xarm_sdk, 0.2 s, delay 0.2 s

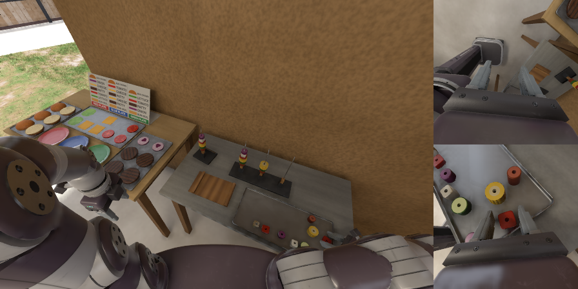R 247 -508 27, 55 43 -71, 62 -78 1, 52. L 244 309 383, 0 0 -100, 100 -9 0, 60. Base. Camera 20 -2 908, 68 1 -73, 1 -100 0
right.set_servo_cartesian([247.2, -508.1, 26.9, 179.3, -44.4, 39.1])
right.set_gripper_position(467)
left.set_servo_cartesian([244.1, 308.9, 382.7, -179.8, 0.1, 84.7])
left.set_gripper_position(542)
base.move(0.0, 0.0, 0.0)

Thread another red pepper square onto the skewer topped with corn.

right.set_servo_cartesian([246.7, -508.1, 25.0, 179.6, -43.9, 38.8])
right.set_gripper_position(286)
left.set_servo_cartesian([243.8, 309.2, 382.6, -179.8, 0.1, 84.7])
base.move(0.0, -0.1, 0.0)
